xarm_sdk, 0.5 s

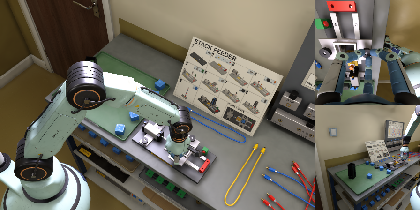R 343 -343 986, 0 0 -100, -85 53 0, 13, tips 0 -15 147, 13 8 147, -9 9 146. Base. Camera -181 -621 2104, 49 35 -80, 57 -82 -1
arm.set_servo_cartesian([343.1, -342.7, 986.4, 180.0, -0.1, -121.7])
arm.set_gripper_position(79)
arm.move_thumb(0.0, -15.3, 146.8)
arm.move_index(13.4, 7.8, 146.7)
arm.move_middle(-9.0, 9.3, 145.6)
base.move(0.0, 0.0, 0.0)

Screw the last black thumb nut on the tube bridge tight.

arm.set_servo_cartesian([345.4, -341.9, 987.6, 180.0, -0.1, -121.6])
arm.set_gripper_position(256)
arm.move_thumb(0.0, -23.3, 146.8)
arm.move_index(20.4, 11.8, 146.7)
arm.move_middle(-41.4, 11.0, 149.3)
base.move(0.1, -0.1, 0.0)
